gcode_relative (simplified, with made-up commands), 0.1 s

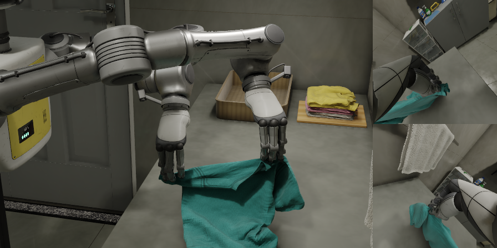R 759 -86 189, 11 -9 -99, 36 -92 12, 0, tips 17 43 134, 27 55 136, 4 54 136, -11 52 131. L 522 -104 121, 7 1 -100, -11 99 0, 0, tips 17 -40 135, 26 -54 136, 9 -55 138, -11 -52 131. Base. Camera 810 -1219 726, -20 90 -38, 98 22 0

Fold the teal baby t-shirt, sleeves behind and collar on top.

T1 G91 G1 X0.1 Y6.1 Z-4.3 A0.1 B0.2 C0.6 S0.0
T2 G91 G1 X0.2 Y5.9 Z-4.3 A0.0 B0.0 C0.3 S0.0
